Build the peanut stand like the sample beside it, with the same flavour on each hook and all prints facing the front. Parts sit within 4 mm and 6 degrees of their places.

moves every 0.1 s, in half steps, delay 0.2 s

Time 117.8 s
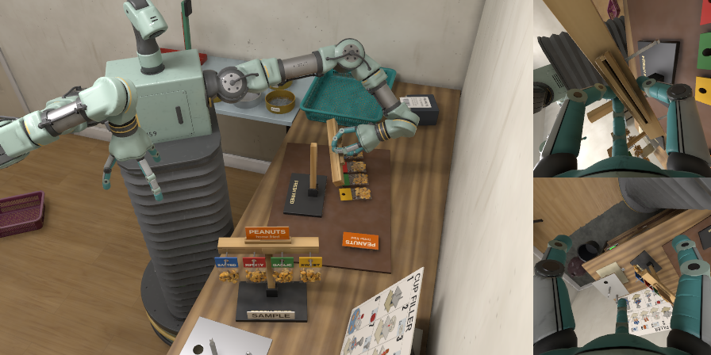C542 R411691465500600500598500520142t500418647i571541647m429541647e344653455 L542754563413547511549585521023t500531647i508488641m492489642e548680585

L496496502
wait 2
B500499502
B501498507
B502495516
B503492525
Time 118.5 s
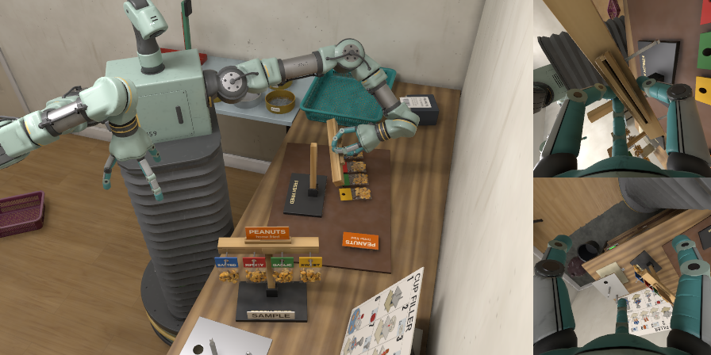C542 R411691465500600500598500520142t500418647i571541647m429541647e344653455 L542754563412547511548585521023t500531647i508488641m492489642e548680586

B504489533
B505487540
B506485547
B507483554
B508481561
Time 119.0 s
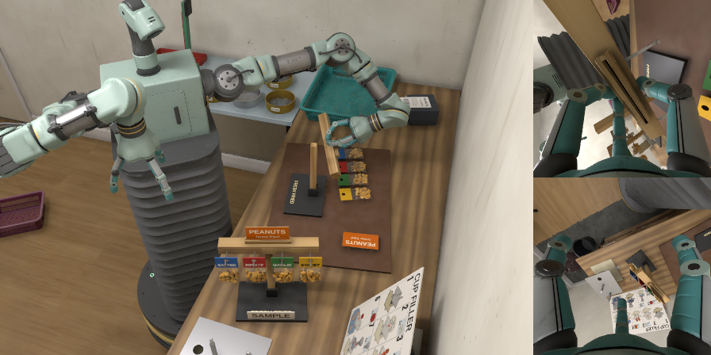C542 R416691463500600500595500530142t500418647i571541647m429541647e351653447 L537754574412547502546585526023t500531647i508488641m492489642e541680598

B509480566
B510478571
B510477575
B511476579
B511475581
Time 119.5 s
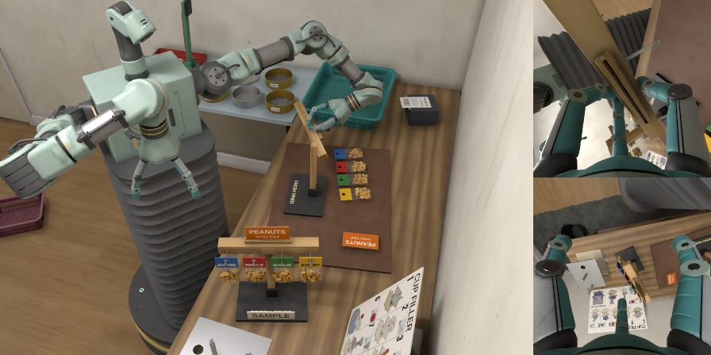C542 R430691461500600500586500551142t500418647i571541647m429541647e370653430 L521754597414547481539585536023t500531647i508488641m492489642e520680621

B511474582
B511475583
B512475583
B511475582
B511475579
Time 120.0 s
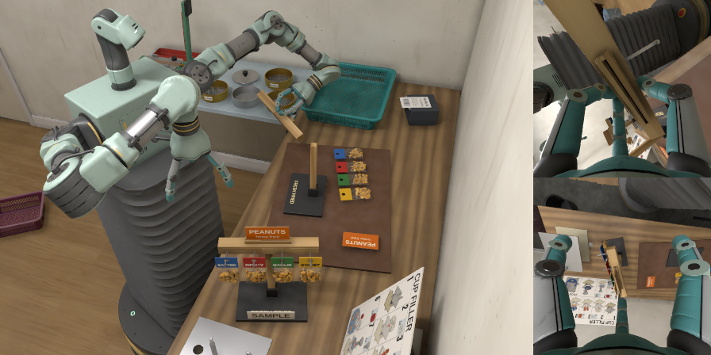C542 R447691464500600500566500575142t500418647i571541647m429541647e400653416 L493754621423547456526585546023t500531647i508488641m492489642e485680643

B510476576
B510477573
B509479569
B509480564
B508482558
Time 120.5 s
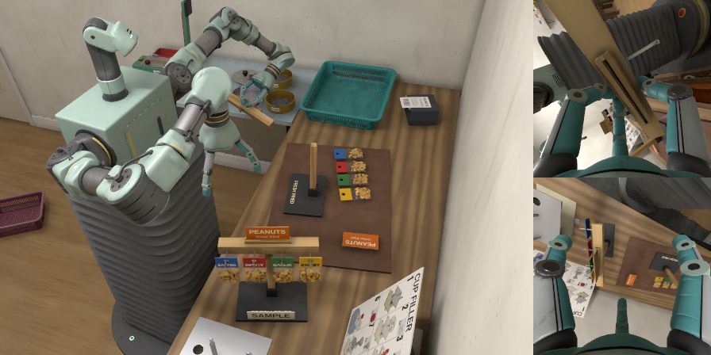C542 R463691471500600500542500591142t500418647i571541647m429541647e431653412 L461754635440547436512585552023t500531647i508488641m492489642e446680654

B507484551
B505487544
B504489537
B503491529
B503493520
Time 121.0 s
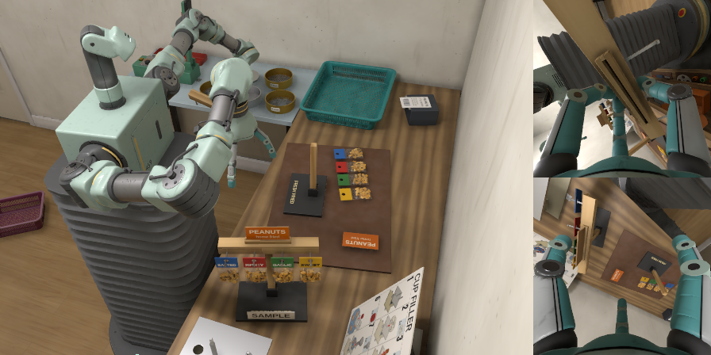C542 R472691478500600500523500597142t500418647i571541647m429541647e454653414 L438754639453547425501585553023t500531647i508488641m492489642e418680654

B502496512
hold
hold
hold
hold
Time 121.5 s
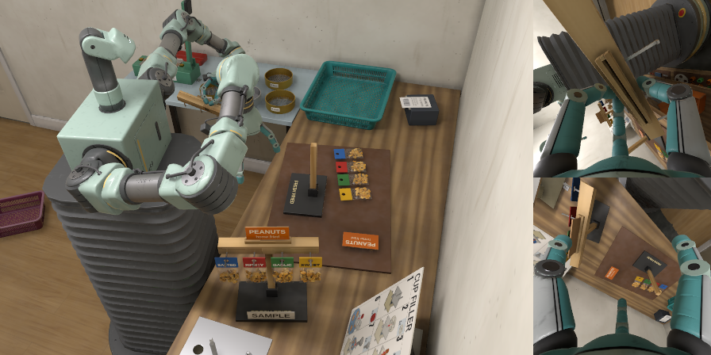C542 R475691482500600500515500599142t500418647i571541647m429541647e461653416 L428754639460547422497585553023t500531647i508488641m492489642e409680653

hold
hold
hold
hold
hold
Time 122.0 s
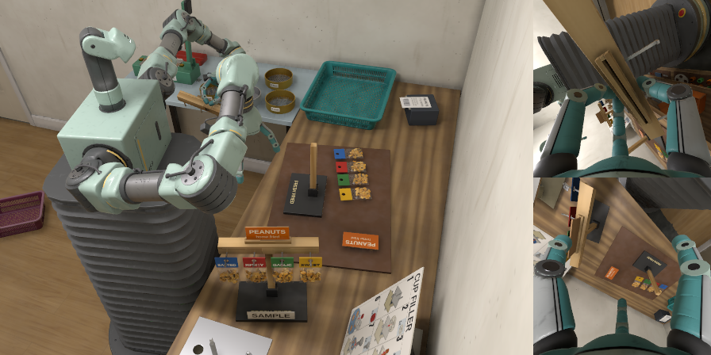C542 R475691482500600500515500599142t500418647i571541647m429541647e460653416 L428754639459547422497585553023t500531647i508488641m492489642e409680653

L502496496503490494500
L509494491509480485500
L520490484512470479500
L534488476512464477500
L547488471512460477500
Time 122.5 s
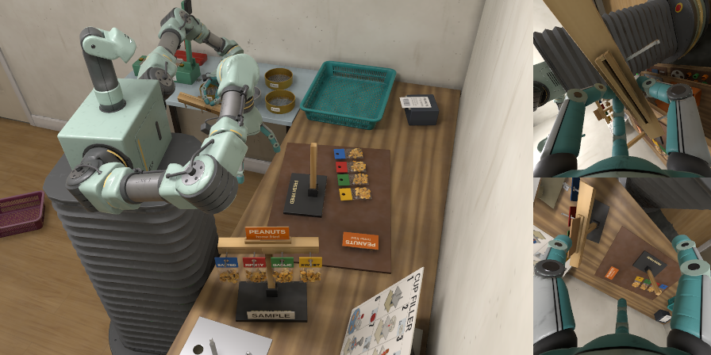C542 R475691482500600500515500599142t500418647i571541647m429541647e461653416 L429754638466551421497584555023t500531647i508488641m492489642e407679653

L561488468512460477500
L569488465510458477500
L577488462510458477500
L582488457508456479500
L588488455508456479500e466504497
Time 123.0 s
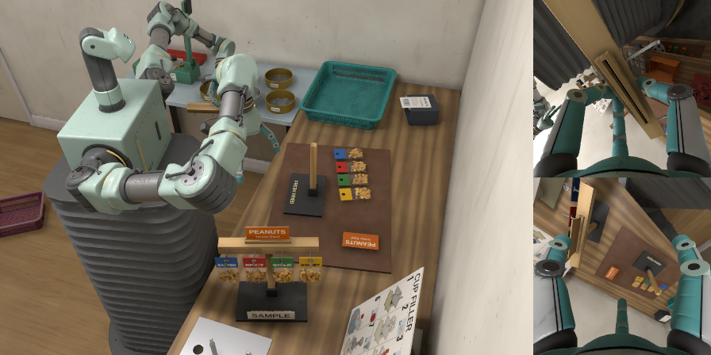C542 R475691482500600500515500599142t500418647i571541647m429541647e461653416 L441753632498560420495580560023t500531647i508488641m492489642e397672652

L592488452506456479500
L596490452504456479500
L599490450504454481500
L603492449502454482500
L609492447500454482500
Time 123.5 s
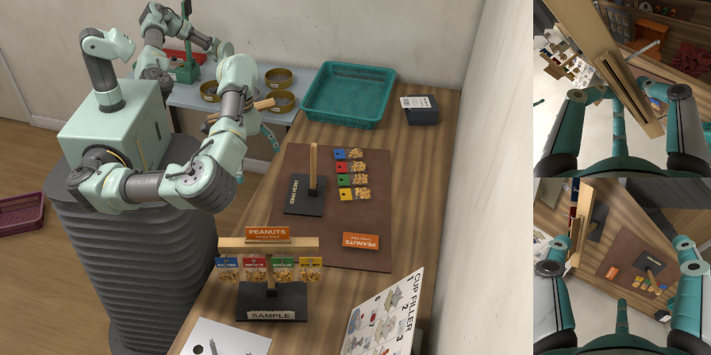C542 R475691482500600500515500599142t500418647i571541647m429541647e461653416 L461752624530562427488578561023t500531647i508488641m492489642e390672651

L613494444500454484500
L615496442498454484500
L619496442497454486500
L621498441495454486500
L623500441495456488500
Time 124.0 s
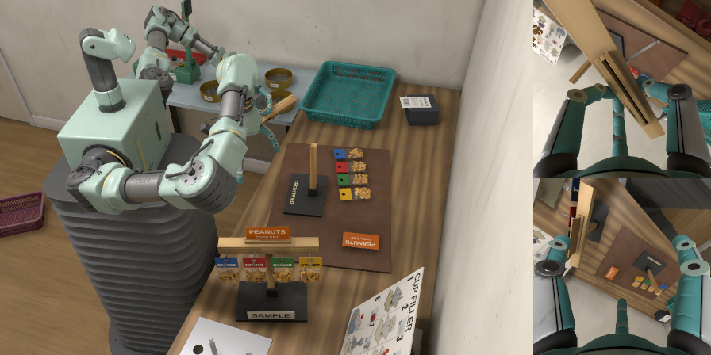C542 R475691482500600500515500599142t500418647i571541647m429541647e461653416 L485751613559557442478580555023t500531647i508488641m492489642e393676652

L622502439493456489500
L622504439493458491500
L624504437493458491500
L624506437491460493500
L624508435489460495500
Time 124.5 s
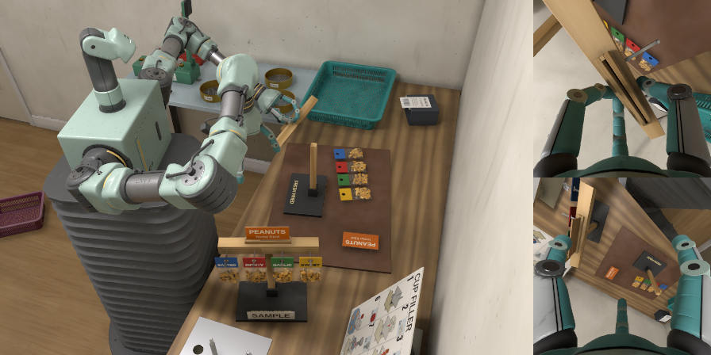C542 R475691482500600500515500599142t500418647i571541647m429541647e461653416 L511752602578549461468585542023t500531647i508488641m492489642e408686653

L624512435490462497500
L624516435488462499500
L622520433488462501500
L618526432486464505500
L612536430487464511500
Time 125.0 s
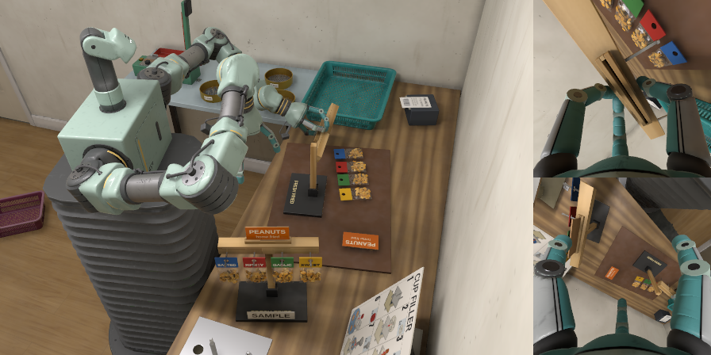C542 R475691482500600500515500599142t500418647i571541647m429541647e461653416 L538755590587545480460588525023t500531647i508489641m492489642e437694646

L599546430488466519500
L581556431488468525500
L549556445491476529500
L516552460493484529500
L498534478496490521500e534498462
